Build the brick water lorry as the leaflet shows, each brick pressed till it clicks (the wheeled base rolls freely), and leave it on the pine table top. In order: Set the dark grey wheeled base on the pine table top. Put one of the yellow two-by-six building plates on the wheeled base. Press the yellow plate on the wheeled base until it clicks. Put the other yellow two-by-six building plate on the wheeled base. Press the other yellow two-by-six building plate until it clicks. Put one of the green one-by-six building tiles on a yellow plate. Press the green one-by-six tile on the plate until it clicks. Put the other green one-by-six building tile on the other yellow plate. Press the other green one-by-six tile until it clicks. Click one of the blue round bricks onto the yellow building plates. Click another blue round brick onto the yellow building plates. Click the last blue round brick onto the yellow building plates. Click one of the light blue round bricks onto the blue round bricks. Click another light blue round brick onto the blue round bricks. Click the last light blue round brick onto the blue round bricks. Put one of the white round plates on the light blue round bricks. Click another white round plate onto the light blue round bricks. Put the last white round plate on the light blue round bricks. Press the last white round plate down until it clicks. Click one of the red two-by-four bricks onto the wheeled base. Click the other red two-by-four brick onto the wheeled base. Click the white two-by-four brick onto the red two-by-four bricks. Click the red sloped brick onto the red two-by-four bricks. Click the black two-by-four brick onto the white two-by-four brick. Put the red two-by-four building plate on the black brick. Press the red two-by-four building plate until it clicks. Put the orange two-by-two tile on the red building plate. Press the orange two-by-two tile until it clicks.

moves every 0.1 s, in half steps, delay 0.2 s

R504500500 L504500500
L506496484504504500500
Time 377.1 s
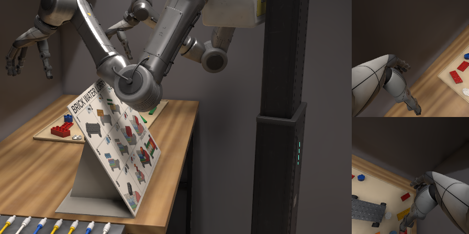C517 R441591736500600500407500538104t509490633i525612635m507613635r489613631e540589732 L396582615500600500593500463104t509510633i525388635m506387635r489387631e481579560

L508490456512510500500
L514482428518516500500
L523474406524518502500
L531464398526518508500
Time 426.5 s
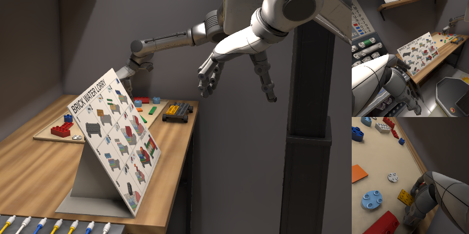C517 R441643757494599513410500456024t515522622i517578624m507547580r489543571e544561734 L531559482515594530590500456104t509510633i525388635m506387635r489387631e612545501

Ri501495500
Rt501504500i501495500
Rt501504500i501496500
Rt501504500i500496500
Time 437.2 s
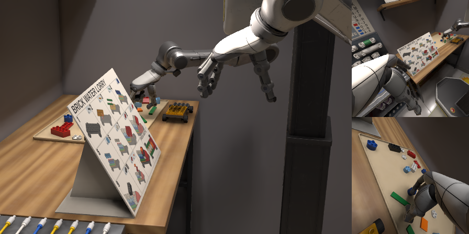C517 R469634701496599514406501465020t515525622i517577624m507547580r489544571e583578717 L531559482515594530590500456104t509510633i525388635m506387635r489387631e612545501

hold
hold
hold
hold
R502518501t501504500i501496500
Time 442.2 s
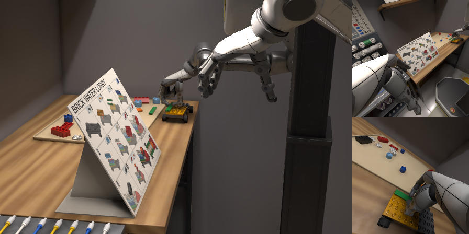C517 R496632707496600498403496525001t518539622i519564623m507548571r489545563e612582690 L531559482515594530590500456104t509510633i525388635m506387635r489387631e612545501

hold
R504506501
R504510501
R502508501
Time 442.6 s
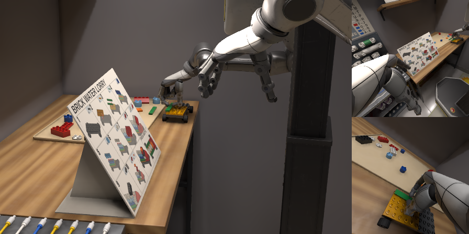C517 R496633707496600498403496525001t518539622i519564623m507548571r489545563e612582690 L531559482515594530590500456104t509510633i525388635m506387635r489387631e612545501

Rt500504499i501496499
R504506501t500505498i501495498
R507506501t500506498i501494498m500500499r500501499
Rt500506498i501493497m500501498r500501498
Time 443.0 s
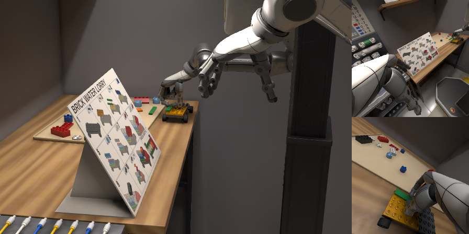C517 R496633707495600498403496525001t518538622i519564623m507548571r489545563e612582690 L531559482515594530590500456104t509510633i525388635m506387635r489387631e612545501

R503506503t500507498i501492497m500501497
Rt500508498r500501498
Rt500508498
Rt500508498
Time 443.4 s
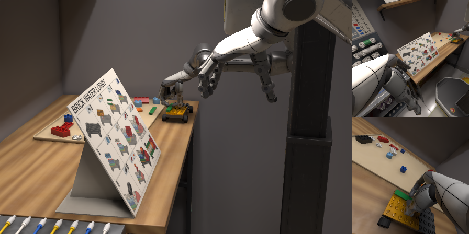C517 R496633707495600498403496525002t518538622i519564623m507549569r489546562e612582690 L531559482515594530590500456104t509510633i525388635m506387635r489387631e612545501

Rt500508497
Rt500506498i501494498
Rt500502499i500498499
R504504501t500499500i500501500
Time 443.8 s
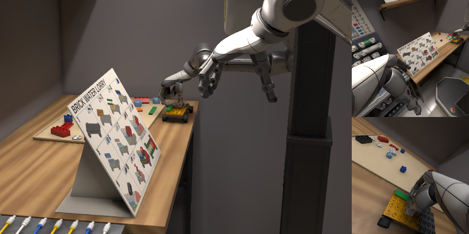C517 R496633707495600498403496525002t518538622i519564623m507549568r489547561e612582690 L531559482515594530590500456104t509510633i525388635m506387635r489387631e612545501

hold
R504500501t500498500i500501500
R503492500i500502500
R502486501t499497500i499503500
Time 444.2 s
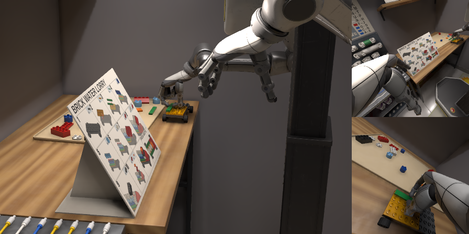C517 R496633707496600498403496525003t518537622i519565623m507549568r489547561e612582690 L531559482515594530590500456104t509510633i525388635m506387635r489387631e612545501

R502490501t499495500i499504500m500499504r500498503
Rt499496500m500500506r500499506
Rm500500506r500499506
Rm499500506r500499506
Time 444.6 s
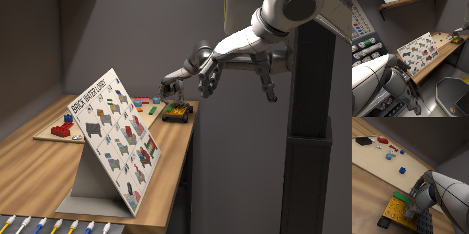C517 R496631707496600498403496525008t517533622i518568623m507548570r489546562e612582690 L531559482515594530590500456104t509510633i525388635m506387635r489387631e612545501

Rt500502500i500499500m499499507r500498506
R503504503500498497500t501505500i501495500
R503504503500494497500
R503504503501494498500t501505500m500500501
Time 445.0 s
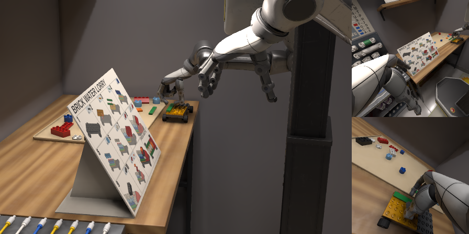C517 R496631707496600498403497525009t517533622i518569624m506547578r489544570e612581690 L531559482515594530590500456104t509510633i525388635m506387635r489387631e612545501

R503504503503494497500t501505500i500495500
R502504501503492497500t501505500i500495500
R502504501503492497500t501505500i500495500
R503506503t501505500i501495500
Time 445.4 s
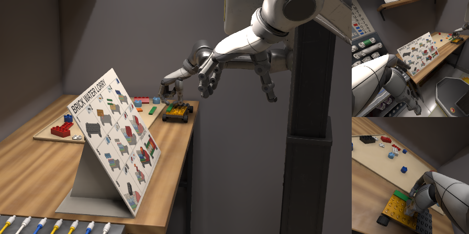C517 R497631708499600500402499520000t518539622i519563624m506547580r489544572e612581693 L531559482515594530590500456104t509510633i525388635m506387635r489387631e612545501

R503508503t501505500i501495500
R502518501t500501500i500497500
R503528500t501507497i501493496m500500499r500500499
R506534500t502516493i503486492m500500497r500500497
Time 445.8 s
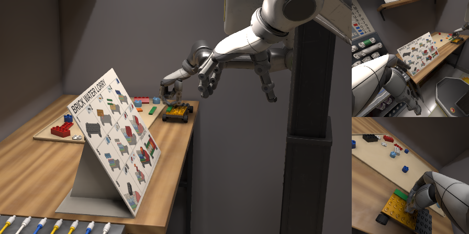C517 R497632708500600501402499518000t519544623i520558624m506547580r489544572e611580695 L531559482515594530590500456104t509510633i525388635m506387635r489387631e612545501

R507538501t503524488i505479486m500500496
R507534501t503525488i505479487r500500497
Rt503525489m500500497r500500497
Rt499496503i499504504m500500504r500500503
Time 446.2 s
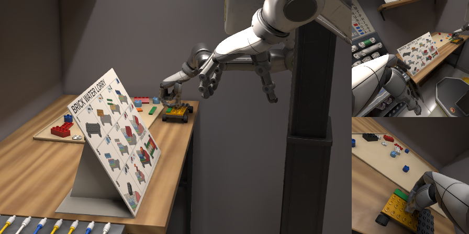C517 R496634708498600500402498517000t519546620i520555620m507547577r489544569e610581695 L531559482515594531590500456104t509510633i525388635m506387635r489387631e612545501

Rt499499503i499501504
R507528504t499493503i499508504m500500502
R509516502t498488504i498511504m500501501
R509500502t497483504i498515504
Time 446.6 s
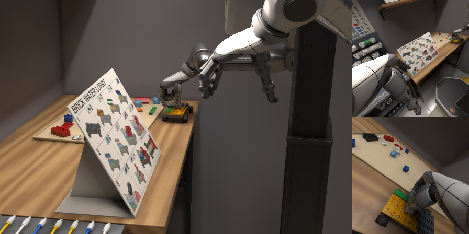C517 R496634708499600500402499517000t519544620i520555620m507547580r489543571e610581695 L531559482515594531590500456104t509510633i525388635m506387635r489387631e612545501

R507488501t496480504i497518504m500500501
R503480505t497484502i497514502
R486474522503500500500t500498499i499504500
R469474544506498500500t501504499i500498500
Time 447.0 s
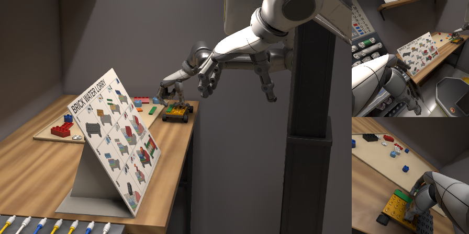C517 R496632708500600500402500518016t516527623i518572624m507547580r489544571e611580695 L531559482515594530590500456104t509510633i525388635m506387635r489387631e612545501

R450484566510498498500t501506499
R440496580513498498500
R440508580513496498500
R448518571511496499500t500501500
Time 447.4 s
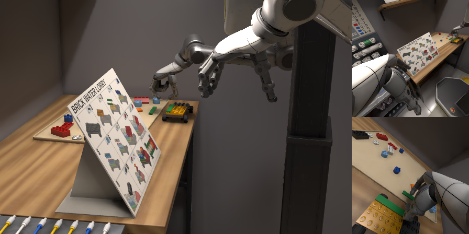C517 R488628719501600506401500516015t516529622i517572624m507547580r489544571e604580703 L531559482515594530590500456104t509510633i525388635m506387635r489387631e612545501

R467532546508498499500
R488540519507500501500
R500528503
R503512500
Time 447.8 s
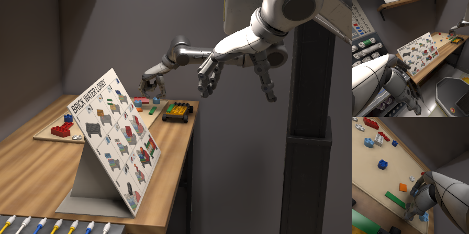C517 R478632732502599513401501514013t516530622i518572624m507547580r489544571e592580712 L531559482515594530590500456104t509510633i525388635m506387635r489387631e612545501

hold
hold
hold
hold
